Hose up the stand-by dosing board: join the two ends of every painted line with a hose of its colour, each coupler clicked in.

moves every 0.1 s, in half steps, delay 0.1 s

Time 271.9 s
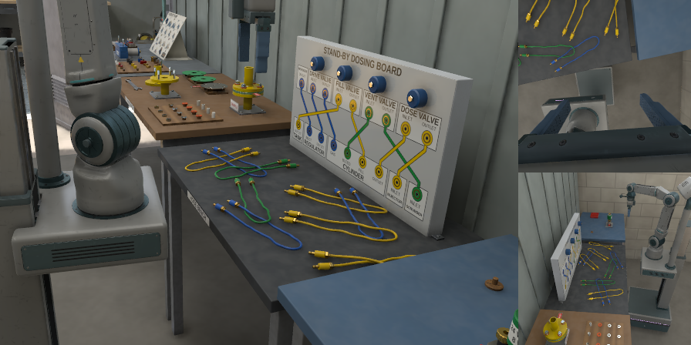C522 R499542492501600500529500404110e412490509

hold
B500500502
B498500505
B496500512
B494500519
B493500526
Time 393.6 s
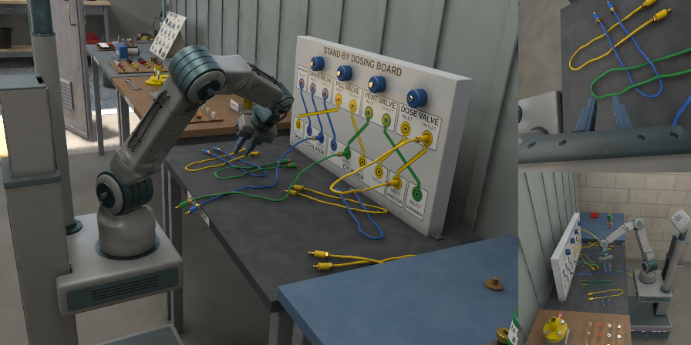C522 R491628606456582536588530538024e470553515

R457520467493460503500
R455520466493460503500
R453516466492460501500
R453514464492460501500
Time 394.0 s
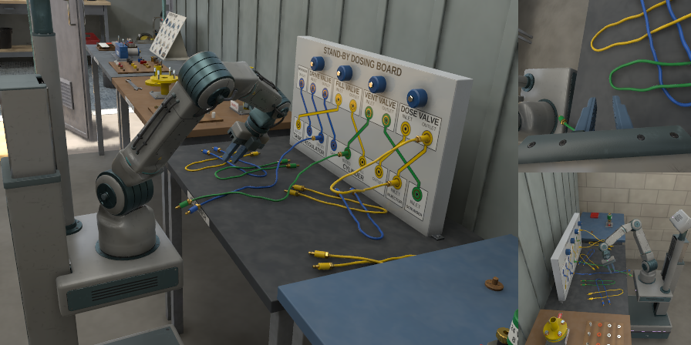C522 R482633600446582518573534560024e475555516

R450510462492458501500
R448508461492458501500
R446504459492460499500
R445502457492460499500e493494503
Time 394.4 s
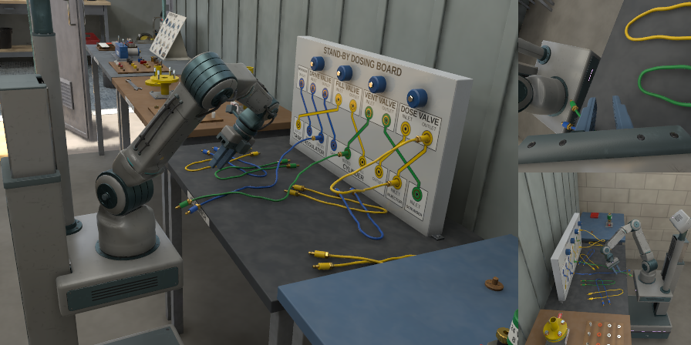C522 R472635592443582498552539576024e475556518

R443500456490460500500e493494503
R443500456489458498500e489492506
R443500456491458498500e483486507
R449506457491460498500
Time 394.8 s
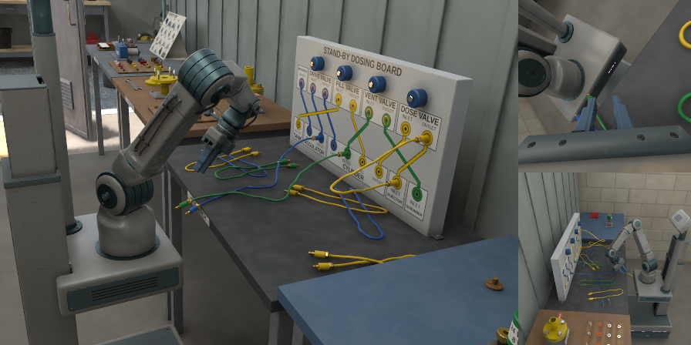C522 R459635583449582474527544586024e472553519

R457514457493460497500
R474526456495458497500
R492542455498458498500
R504542465498468500500
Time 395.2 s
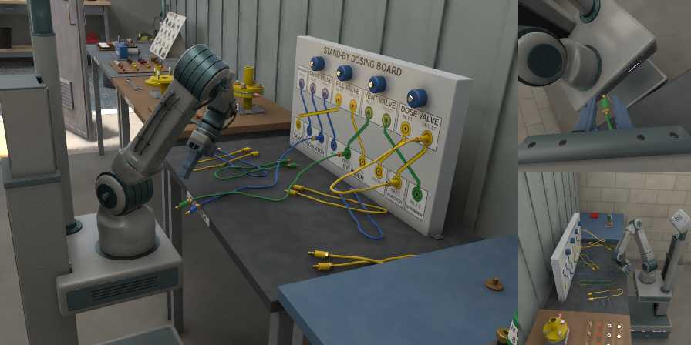C522 R452638575459582459506547588024e472552520

R503524483498484500500
hold
R500500500
hold
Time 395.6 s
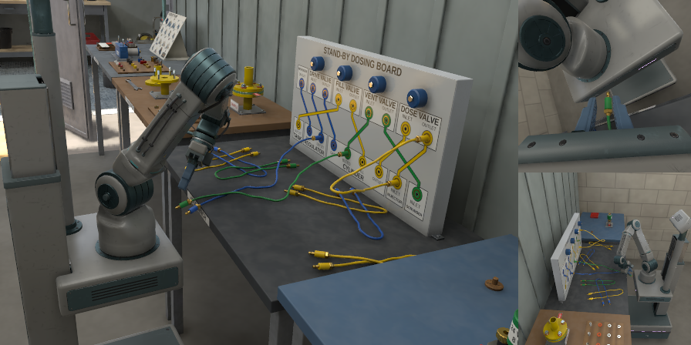C522 R452644571465581453493548587024e475554521

R500502500
R504512497502498491500
R505522495505496483500
R506528491506496479500
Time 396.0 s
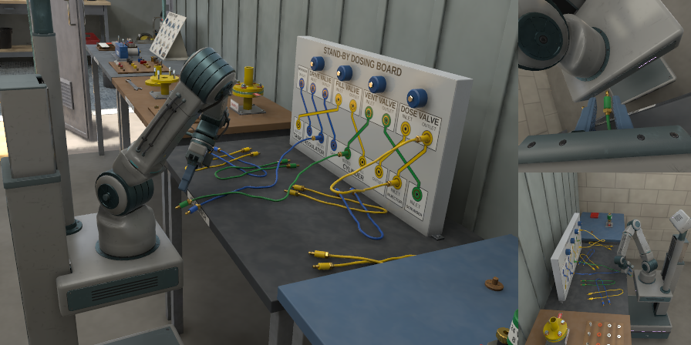C522 R453646570470583454495547588024e473553521

R508530490505496481500
R512530490504498487500
R514528489
R512520490
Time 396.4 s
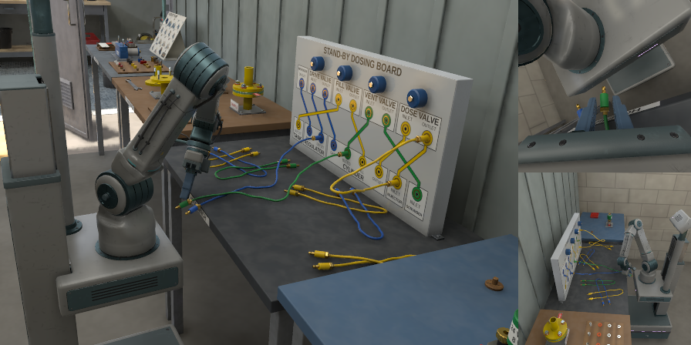C522 R454651568479587455497545589024e471551522

R507510495
R502504498
hold
R500500500
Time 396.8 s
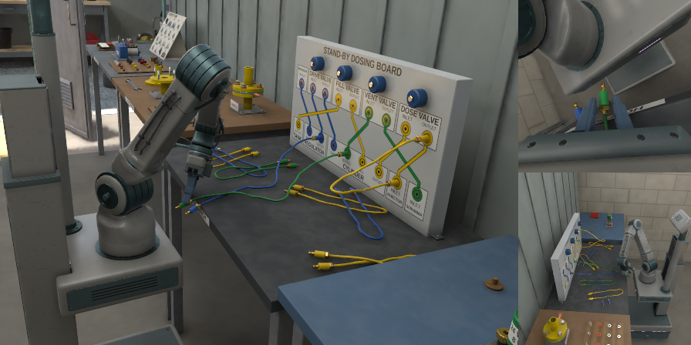C522 R456653567479587455498545589024e472552521

R500498500500500500475
hold
R500500500
hold
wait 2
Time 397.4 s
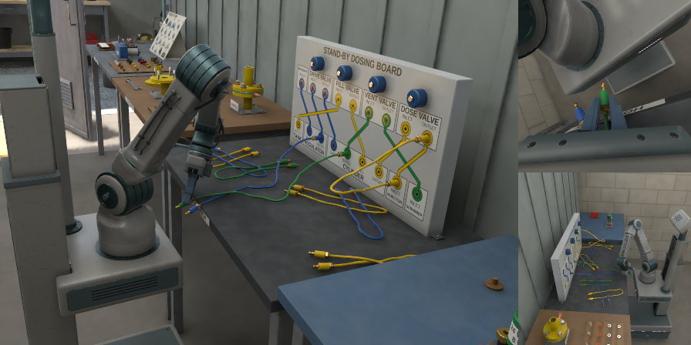C522 R456653567479587455498545589014e472552521

R489462508500506500500
R483424517500514500500
R495400525502522502500
R519404527503528507500
